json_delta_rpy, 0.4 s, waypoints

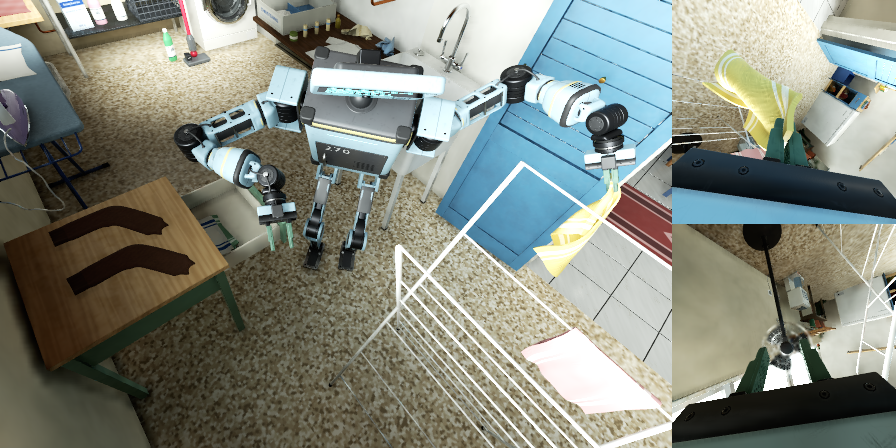R 539 -134 967, 82 38 -43, -42 91 0, 43. L 212 792 1154, 43 52 -74, 26 71 65, 3. Base. Camera 1035 38 1806, -59 -3 -81, -19 98 10

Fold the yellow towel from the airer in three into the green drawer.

{"right": {"position": {"x": -0.9, "y": -0.9, "z": 0.3}, "rotation": {"roll": 0.1, "pitch": 0.0, "yaw": 0.0}}, "left": {"position": {"x": -1.0, "y": -1.1, "z": 1.0}, "rotation": {"roll": -0.1, "pitch": -0.1, "yaw": 0.0}, "grip": 0.00}, "base": {"forward": -56.3, "left": -57.1, "turn_left": -0.1}}
